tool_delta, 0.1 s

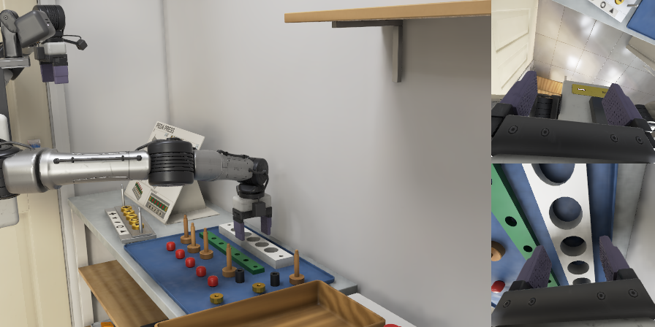R 2 547 1543, 0 100 0, 88 0 48, 70. L -562 128 1746, 0 100 0, 60 0 -80, 94. Base. Camera 596, -1 22 97, 100 3 0

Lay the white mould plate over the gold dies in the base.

R500500503500500500500
